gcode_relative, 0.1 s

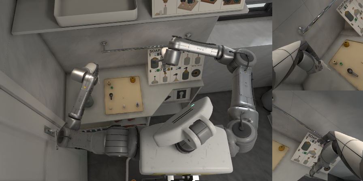R 604 8 361, 0 0 -100, 100 0 0, 104, tips 9 -10 133, 25 112 135, 7 113 135, -11 113 131. L 574 437 246, 4 -1 -100, -96 28 -4, 7, tips 16 -33 134, 17 -64 135, 7 -48 69, -11 -46 61. Camera -58 169 1388, 41 0 -91, 0 -100 0

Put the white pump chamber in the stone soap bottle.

T2 G91 G1 X-16.5 Y16.0 Z4.5 A0.0 B0.1 C0.9 S0.0
